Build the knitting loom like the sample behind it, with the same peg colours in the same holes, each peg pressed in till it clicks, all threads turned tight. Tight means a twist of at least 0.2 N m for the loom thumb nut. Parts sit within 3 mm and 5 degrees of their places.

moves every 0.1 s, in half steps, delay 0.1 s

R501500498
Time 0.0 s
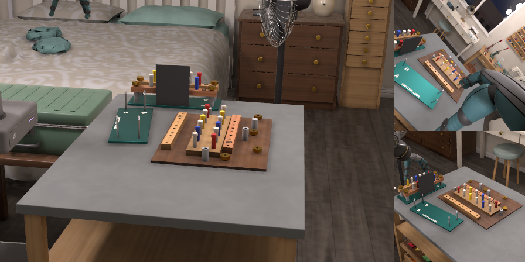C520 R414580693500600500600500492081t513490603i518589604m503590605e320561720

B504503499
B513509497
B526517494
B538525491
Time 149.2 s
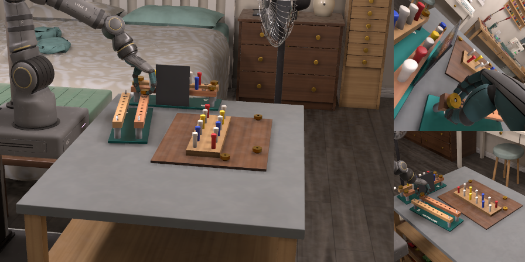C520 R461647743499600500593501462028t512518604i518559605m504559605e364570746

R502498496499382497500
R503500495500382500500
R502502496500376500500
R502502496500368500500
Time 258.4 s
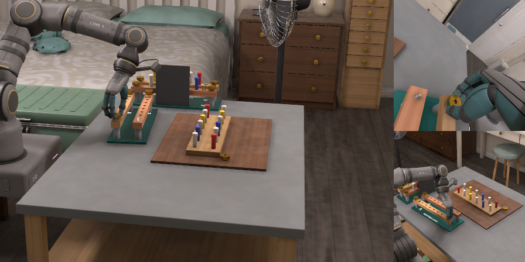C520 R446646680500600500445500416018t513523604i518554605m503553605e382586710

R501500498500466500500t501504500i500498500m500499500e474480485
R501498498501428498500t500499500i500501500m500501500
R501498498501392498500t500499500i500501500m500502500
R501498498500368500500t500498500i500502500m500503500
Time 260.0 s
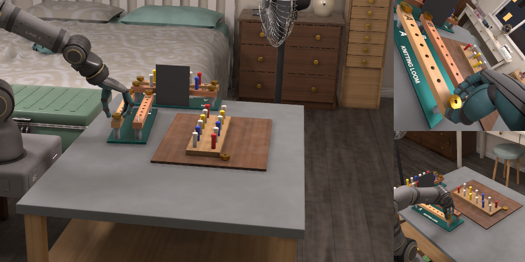C520 R446646680499600500590501544028t513519604i517559605m503560606e350571662

R502500496502354496500
R504498495502354496500
R504496497502354496500
R504496497504352497500
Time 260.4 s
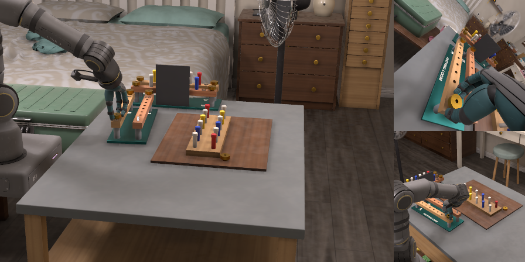C520 R446646680499600499529501596028t513519604i517559605m504560606e368570662

R501498498503352499500
R501500498504362502500
R498502499502376501500
R498502499502410501500
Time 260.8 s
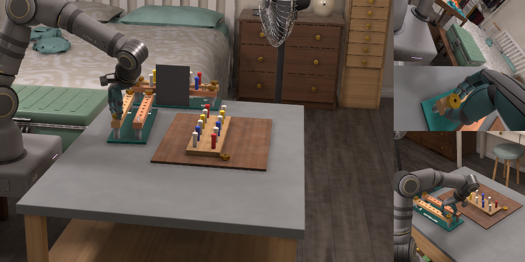C520 R447646680500600500450500587028t513519604i517559605m504560606e389574679

R498500499502448501500
hold
hold
R501500498500498500500
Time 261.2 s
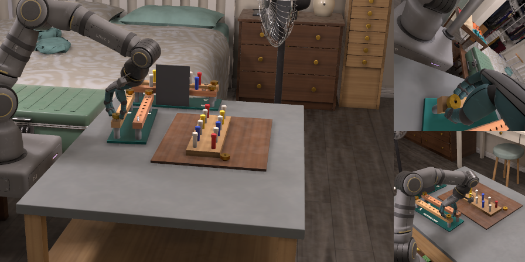C520 R446646680500600501426499567028t513519604i517559605m504560606e395577681

hold
hold
R499498497500516500500t500503500i500496500m500496500
R497498496498536499500t500505500i500495500m500494500
R497498496498574499500i500495500
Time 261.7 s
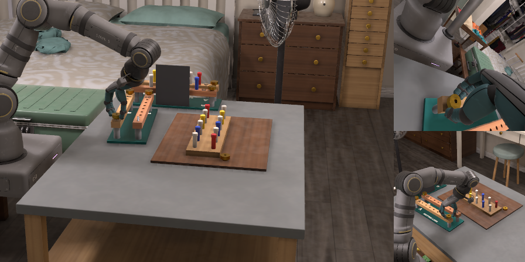C520 R446646680500600500428500570025t513520604i517558605m504558606e395577681

R499500497500606500500t500504500i500498500m500496500
R501500498501632498500t500502500i500497499m500498499
R501500498502642501500t501508498i500493498m500495498
R501500498502646501500t501513496i500489497m500493497
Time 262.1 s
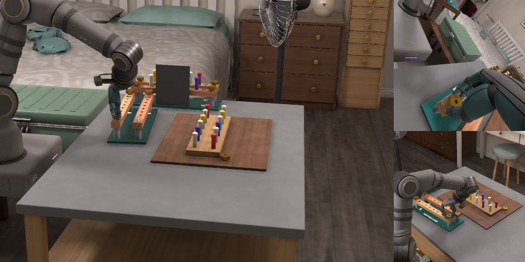C520 R446646679501600499479501598020t513523605i518556606m504556606e386573676

R501500498502646501500t501514495i499489496
R501500498500646500500t501514496i499488497m500492497
R501498498501646498500m500491497
R504498497501642498500
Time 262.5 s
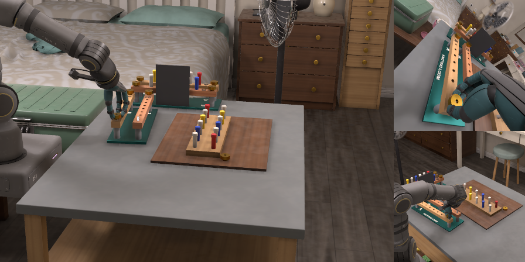C520 R446646680499600499557501582018t513525604i518555605m504556606e364570660

R504498497500638496500i499488496
R502498496499634497500
R502498496499634497500
R503500495498636499500
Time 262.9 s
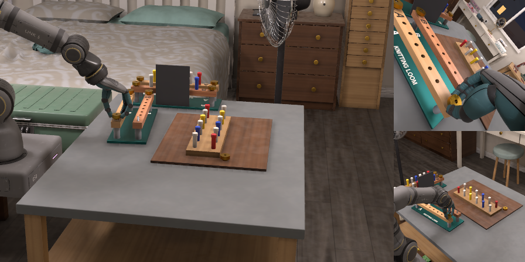C520 R446646680499600501598500518018t513525604i518555606m503555606e349572664

R501500494498640499500
R501500494498644499500
R501500494498646499500
R501500494498642499500e586500560
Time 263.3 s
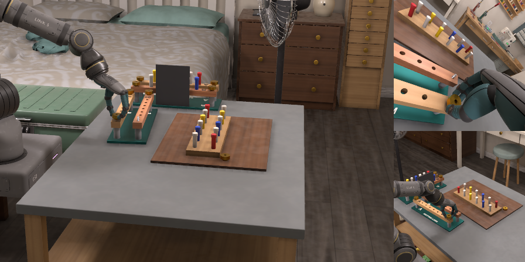C520 R447646680500600501582501443018t514524604i518554605m503554606e348573684

R498500495497634501500
R498498495500626500500t498515495m500494498
R498496495500626500500
R497496496500628500500
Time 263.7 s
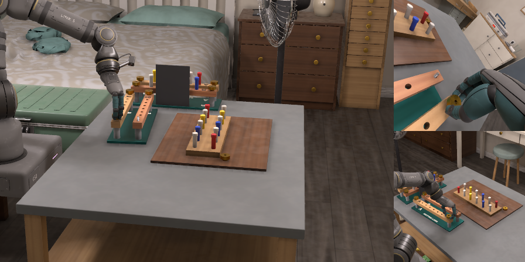C520 R447646680501600500521500402018t514523604i518553605m503553605e363573692

R497498496501622503500
R498500499501610503500i500491497
R498500499503578504500
R498498499
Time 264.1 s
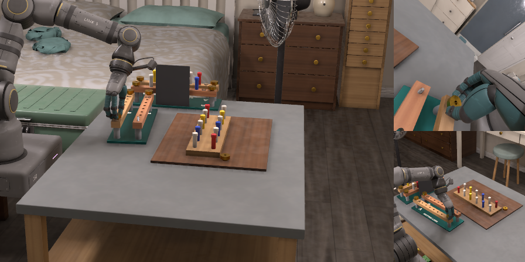C520 R447646679501600500456500410018t513523604i518553605m503553606e377580704

hold
hold
hold
R498498499499486502500t500513496i499493498m501495498
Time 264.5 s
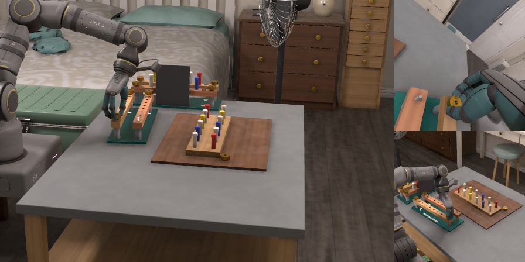C520 R447646679501600500445501417018t512523604i518552605m503554606e382583706

R498498499500464500500t500505499i500497499m500498499e474480481
R498498499500426500500t500499500i500501500m500501500
R498496499500392500500i500501500e420442423
R498498499500374500500t499499500i500502500m500502500e410442407
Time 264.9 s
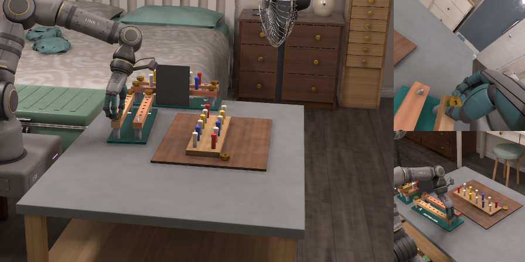C520 R447646679501600500466501406020t513521605i518554605m503554606e378581704

R498502499499368502500t499499500i500503500m500503500e401462429
R500506500499364502500t499498500i500504500m500504500e392486456
R500504500497360501500i500503500
R500498500498356499500t499498499
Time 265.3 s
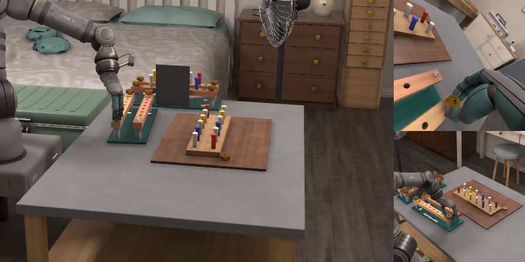C520 R446646679500600501539501408026t513519605i518557605m503557606e362574693

R500496500501356498500t499500500i500501500m500502500
R500498500501358498500t500501500i500501500
R500498500501362498500
R501500498499366497500i499501500
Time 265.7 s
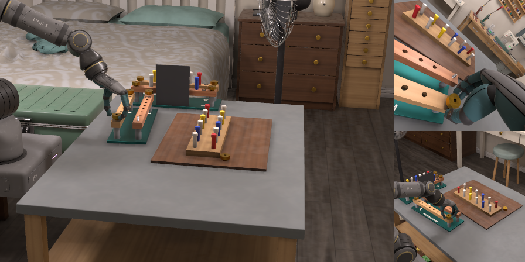C520 R446646680500600501594501465028t512518605i518559605m503560606e348573683

R502500496499370497500
R502502496498370499500
R502502496498366499500
R502502496498360499500
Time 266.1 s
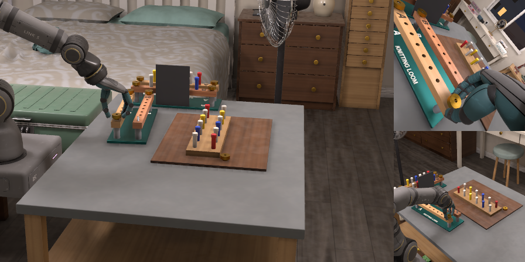C520 R446646680500600500593500537028t512519605i518559605m503560606e349572663

R502502496501354498500
R504500497501352498500
R504496497502352496500
R504494497502354496500e648514639
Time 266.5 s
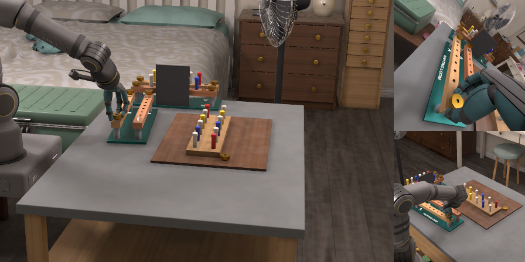C520 R446647679499600500537501593028t512519605i517559605m503560606e365570659

R503496499502354496500
R501500498503358499500
R501504498502370501500
R499502497501394503500
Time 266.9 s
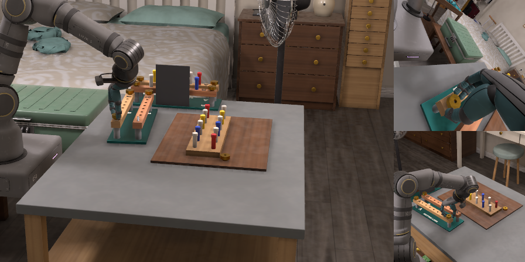C520 R446646679502600499457501590028t512519605i517559605m503560606e387573678

R499500497501432503500
hold
hold
hold
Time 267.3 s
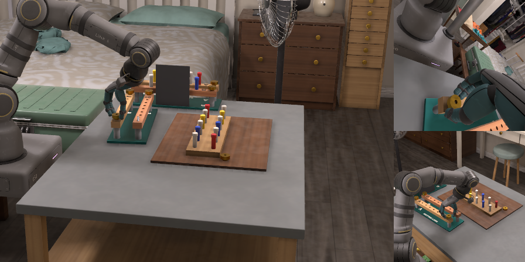C520 R446646679500600500426500568028t512519605i517559605m503560606e395577682

hold
R500500500500514500500t500504500i500496500m500495500e496500505
R502500501500534500500t500506500i500495500m500494500
R502500501500572500500m500494500
R500500500501608498500t500502500i500499500m500499500
